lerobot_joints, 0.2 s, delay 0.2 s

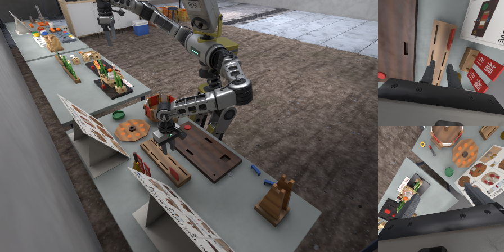R joints 127 26 -104 57 117 -110 52, 509 -210 472, 0 0 -100, 34 94 0, 110. L joints 100 68 -113 94 93 -76 -52, 440 395 150, 0 -1 -100, 97 25 0, 29. Torso joints 437. Base. Camera 623 1008 800, -33 -70 -63, -90 43 -1
{"right_j1.pos": 127.1, "right_j2.pos": 26.0, "right_j3.pos": -104.3, "right_j4.pos": 57.0, "right_j5.pos": 117.0, "right_j6.pos": -110.1, "right_j7.pos": 51.8, "right_grip.pos": 100, "left_j1.pos": 100.1, "left_j2.pos": 68.5, "left_j3.pos": -112.8, "left_j4.pos": 93.5, "left_j5.pos": 93.5, "left_j6.pos": -76.1, "left_j7.pos": -51.8, "left_grip.pos": 26, "t1.pos": 436.7, "forward.pos": 0.0, "left.pos": 0.0, "turn_left.pos": 0.0}

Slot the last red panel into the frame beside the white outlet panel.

{"right_j1.pos": 127.1, "right_j2.pos": 26.1, "right_j3.pos": -104.4, "right_j4.pos": 57.2, "right_j5.pos": 117.0, "right_j6.pos": -110.1, "right_j7.pos": 51.8, "right_grip.pos": 100, "left_j1.pos": 95.8, "left_j2.pos": 68.9, "left_j3.pos": -115.6, "left_j4.pos": 83.2, "left_j5.pos": 95.0, "left_j6.pos": -69.9, "left_j7.pos": -62.8, "left_grip.pos": 26, "t1.pos": 437.4, "forward.pos": 0.0, "left.pos": 0.0, "turn_left.pos": 0.0}
